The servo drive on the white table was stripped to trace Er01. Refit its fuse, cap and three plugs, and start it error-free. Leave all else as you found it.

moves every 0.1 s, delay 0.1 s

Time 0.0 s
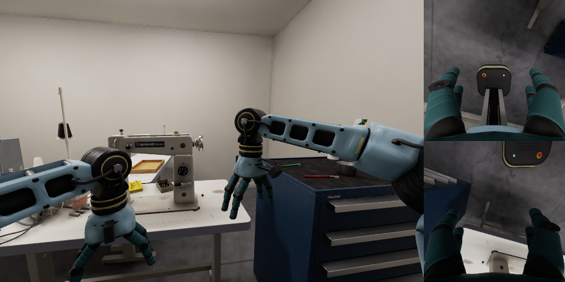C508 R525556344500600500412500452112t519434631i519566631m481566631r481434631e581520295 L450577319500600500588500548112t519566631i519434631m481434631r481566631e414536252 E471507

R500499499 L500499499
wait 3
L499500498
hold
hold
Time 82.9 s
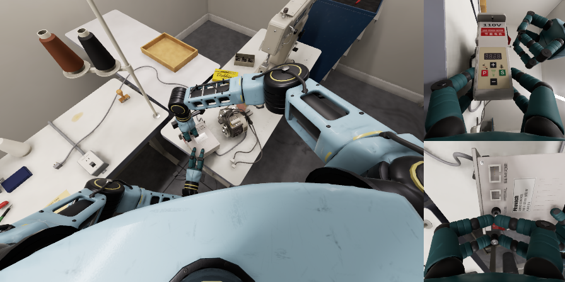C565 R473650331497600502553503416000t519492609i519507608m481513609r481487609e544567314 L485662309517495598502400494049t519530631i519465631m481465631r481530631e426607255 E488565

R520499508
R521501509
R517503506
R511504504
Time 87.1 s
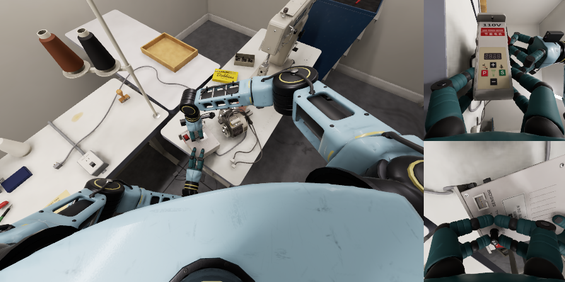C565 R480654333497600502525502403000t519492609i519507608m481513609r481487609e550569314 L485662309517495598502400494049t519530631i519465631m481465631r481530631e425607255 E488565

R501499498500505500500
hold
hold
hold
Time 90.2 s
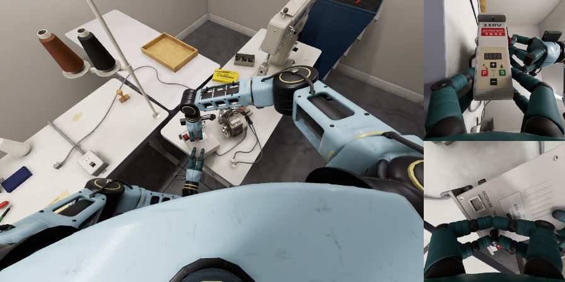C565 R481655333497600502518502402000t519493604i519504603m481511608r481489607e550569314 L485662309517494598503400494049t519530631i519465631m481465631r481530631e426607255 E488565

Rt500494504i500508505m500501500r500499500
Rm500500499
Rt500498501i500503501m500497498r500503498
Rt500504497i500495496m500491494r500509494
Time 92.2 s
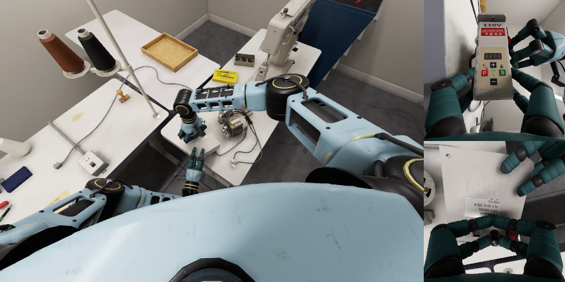C565 R479654328504600492421499439000t519491606i519506604m481512608r481488608e547573312 L485662310517494598502400494049t519530631i519465631m481465631r481530631e426607255 E488565

R494498496494544498500t500500499i500501500m500494496r500506497
R494498496496544499500t500506496i500492494m500488492r500512492e500504499
R493499497498544500500t500509493i500488490m500485489r500514489e504503499
R494499498498544501500t500506496i500490493e506501501
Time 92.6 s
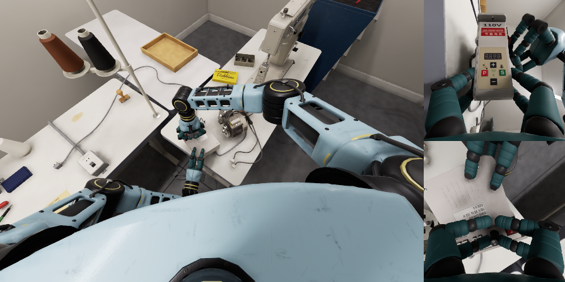C565 R477654327501599485402498482000t519491605i519506604m481512608r481488608e545575311 L485662310517495598502400494049t519530631i519465631m481465631r481530631e426607255 E488565

R493499499499544501500t500503498i500495497m500487490e508503499
R494499500499544501500t500499500i500500501m500491494r500509494e508504499
R494498501499545501500t500496502i500505503m500496497r500504497e509505499
R494498501499545501500t500494504i500509505m500501500r500499500e509505499
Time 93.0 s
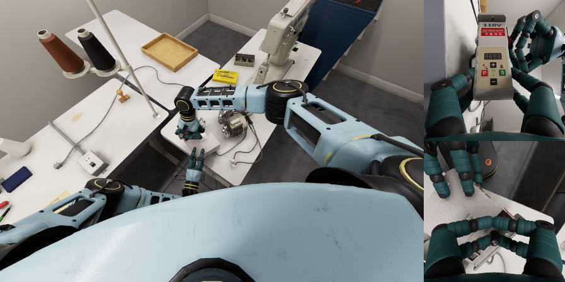C565 R475654327493599485404498528000t519492605i519504603m481511608r481488608e547576311 L485662310517494598502400494049t519530631i519465631m481465631r481530631e426607255 E488565

R494499502499545501500i500507504r500500499e508504499
R495499503499544501500t500501500i500499500m500494496r500506496
R496499504499544501500t500507495i500491493m500488491r500512491
R496499504499544501500t500509493i500488491m500485489r500515489
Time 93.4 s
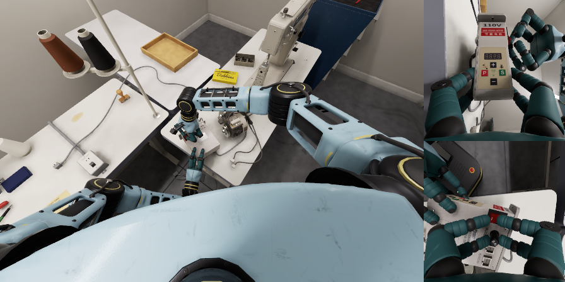C565 R473654328486598489428498569005t519488607i519509606m481512608r481488608e550577311 L485662310517494598502400494049t519530631i519465631m481465631r481530631e426607255 E488565

R497499504499544501500t500506495i500491493m500486489
R497499505499544501500t500502499i500497499m500489492r500511492
R498499505499545501500t500498501i500502502m500493495r500507495
R499499505499542501500t500495503i500507505m500498499r500502499e504502499
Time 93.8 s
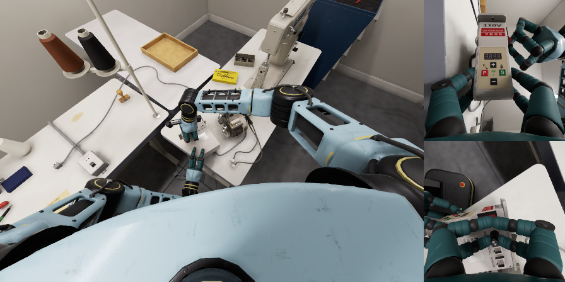C565 R471654330481598496473498596000t519492605i519504603m481512608r481489607e552579310 L485662309517494598502400494049t519530631i519465631m481465631r481530631e426607255 E488565

R499498503499530501500t500494503i500508505m500499500r500500501
R499498501500517501500t500498501i500504502m500497498r500502498
R500499500t500503498i500496497m500491494r500508494
Rt500508494i500489491m500486488r500514489
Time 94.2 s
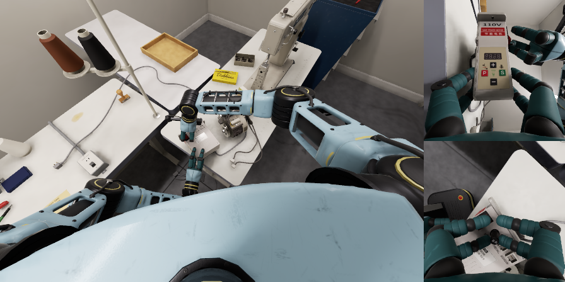C565 R471654332480598500498499600007t519488607i519510607m481513609r481488608e553579310 L485662310517494598502400494049t519530631i519465631m481465631r481530631e426607255 E488565

Ri500489491m500486488r500514489
Rt500505497i500493495m500487489r500513490
Rt500502499i500498499m500489492r500511492
Rt500499500i500501501m500491494r500508494
Rt500493503i500509504m500499498r500500499
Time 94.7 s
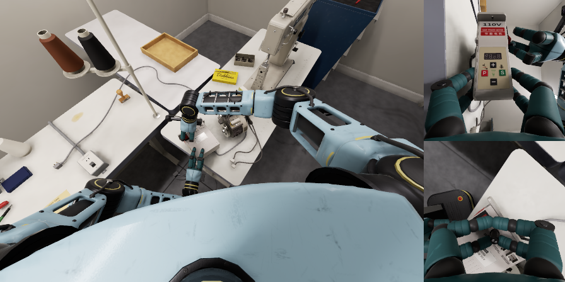C565 R471654332479598501499499600000t519492605i519504603m481511608r481489607e553579310 L485662310517494598502400494049t519530631i519465631m481465631r481530631e426607255 E488565

Rt500488504i500515506m500507501r500493502
Rt500488504i500516506m500509502r500491502
Ri500511503m500509501r500491502
Rt500497501m500505501r500495501
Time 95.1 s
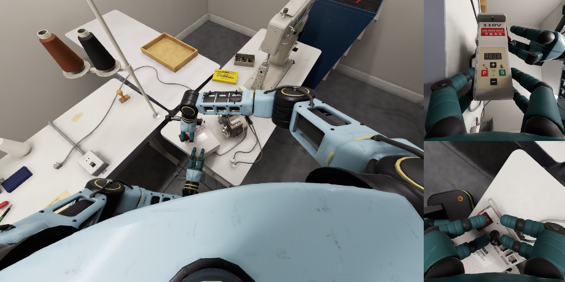C565 R471654332479598501499499600021t519481609i519518608m481517609r481483608e553579310 L485662310517495598502400494049t519530631i519465631m481465631r481530631e426607255 E488565

Ri500502500m500501500
hold
Rt500501500i500499500
hold
Li500537488r500467486
hold
R500493499
R500484499
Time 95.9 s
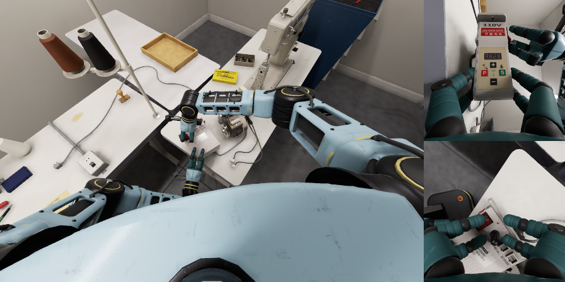C565 R471654332480598501499499600024t519480609i519520609m481520609r481480609e553579310 L485662310517495598502400494049t519530631i519465631m481465631r481530631e426607255 E488565

R500476499
R501472498
R501477498
hold
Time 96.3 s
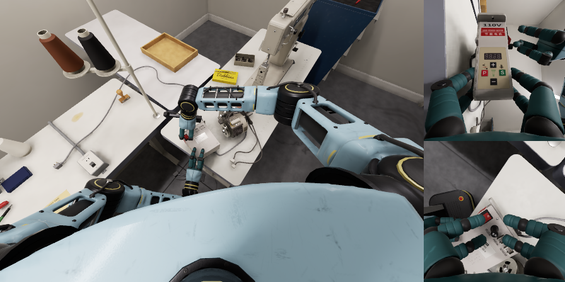C565 R471647332479598501499499600024t519480609i519520609m481520609r481480609e554577311 L485662310517495598502400494049t519530631i519465631m481465631r481530631e426607255 E488565

hold
R500497499
hold
hold
Rm500497502r500503502
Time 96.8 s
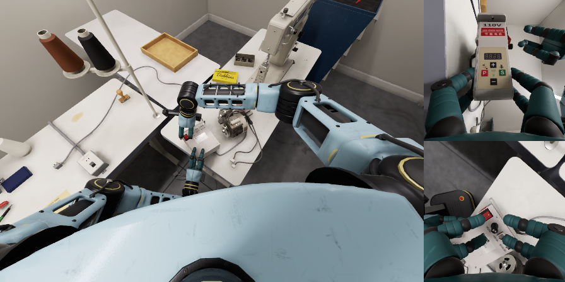C565 R471645332480598501499499600024t519480609i519520609m481520609r481480609e555576312 L485662310517495598502400494049t519530631i519465631m481465631r481530631e426607255 E488565

Rm500496503r500504503
hold
Rm500496503r500504503
Rm500496502r500504502
Rm500496502r500504502
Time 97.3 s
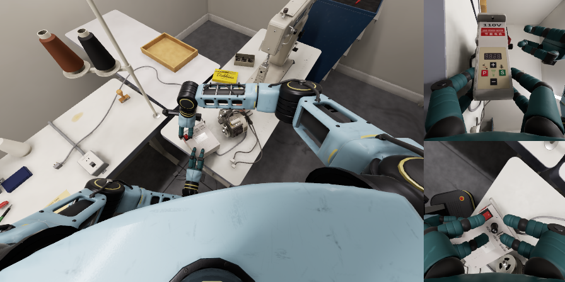C565 R471645332480598501499499600024t519480609i519520609m481516612r481483612e555576312 L485662310517495598502400494049t519530631i519465631m481465631r481530631e426607255 E488565

Rm500496502r500504502
Rm500496502r500504502
Rm500495502r500505502
Rm500495502r500505502
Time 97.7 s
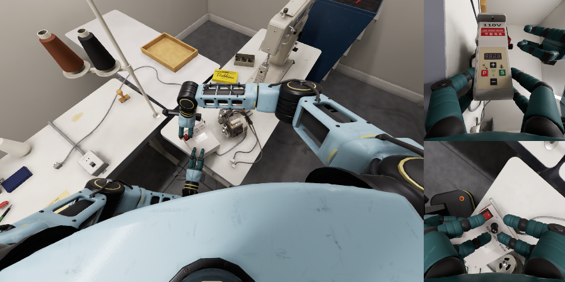C565 R471645332480598501499499600024t519480609i519520609m481512615r481488615e555576312 L485662310517495598502400494049t519530631i519465631m481465631r481530631e426607255 E488565

Rm500495502r500505502
Rm500497502
Rm500499503r500501503
Rm500501503r500500503
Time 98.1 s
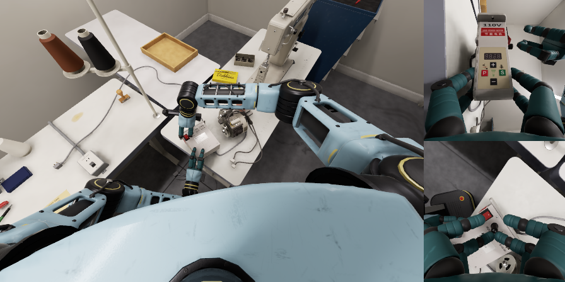C565 R471645332480598501499499600024t519480609i519520609m481507618r481493617e555576312 L485662310517495598502400494049t519530631i519465631m481465631r481530631e426607255 E488565

R503498497500499500500m500501503r500499503
R518493489500491500500m500502503r500498503
R534488479499482500500m500503503r500497503
R549487471499474501500m500503503r500497503
R556489467499469501500m500503503r500497503e556489496
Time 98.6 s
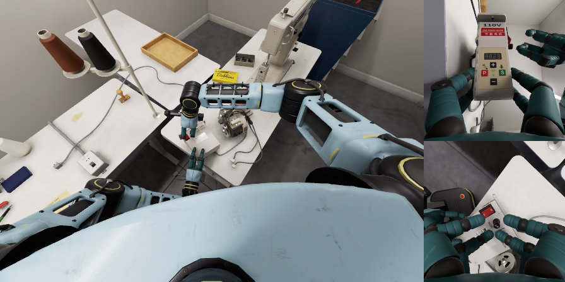C565 R475643330480598500492499600024t519480609i519520609m481509622r481491622e560575312 L485662310517495598502400494049t519530631i519465631m481465631r481530631e426607255 E488565

R559494465499467501500m500503503r500497503e556490492
R559499464498467501500m500503503r500497503e554489489
R559503464498467500500m500503503r500497503
R559505464498467500500m500503503r500497503
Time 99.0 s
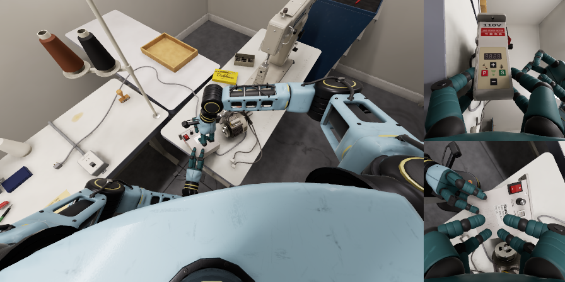C565 R492641320479598493460498592024t519480609i519520609m481513625r481487625e577572310 L485662310517495598502400494049t519530631i519465631m481465631r481530631e425607255 E488565

R558507465498467500500m500503503r500497503
R557510465498468500500m500504503r500496503
R552517467498471500500m500504503r500496503
R546524471498474500500m500504503r500496503
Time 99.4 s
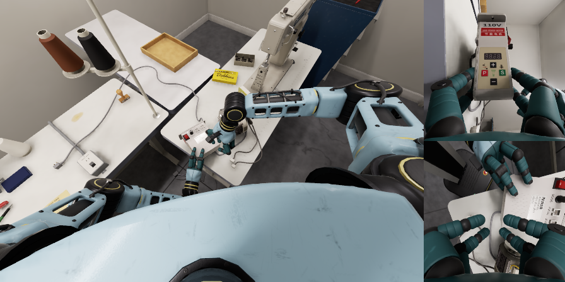C565 R512643308483597484429499570024t519480609i519520609m481517629r481483629e595569303 L485662310517495598502400494049t519530631i519465631m481465631r481530631e425607255 E488565

R534534478498480500500
R523540485499487500500m500502501r500498501
R512546491499493500500
R505545494
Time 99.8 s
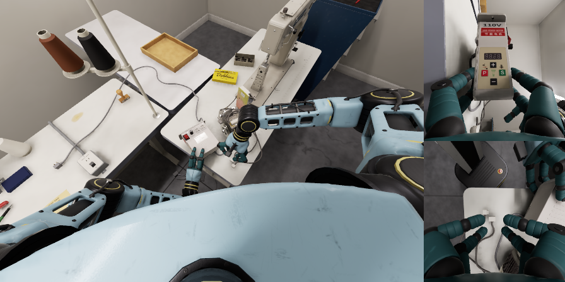C565 R522652303486597480416500555024t519480609i519520609m481521631r481479631e598570299 L485662310517495598502400494049t519530631i519465631m481465631r481530631e425607255 E488565

R502534497
hold
hold
hold
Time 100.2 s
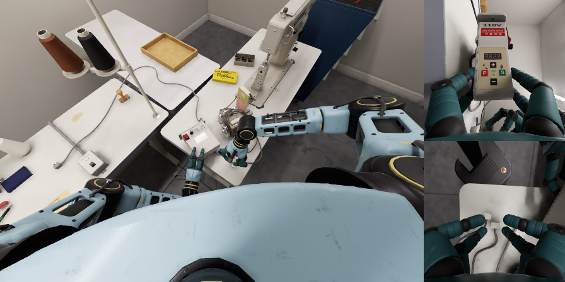C565 R523664301487597478415500553024t519480609i519520609m481521631r481479631e596575298 L485662310517495598502400494049t519530631i519465631m481465631r481530631e425607255 E488565

hold
hold
hold
hold
R499499499
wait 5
R499505499500501499500e496500503
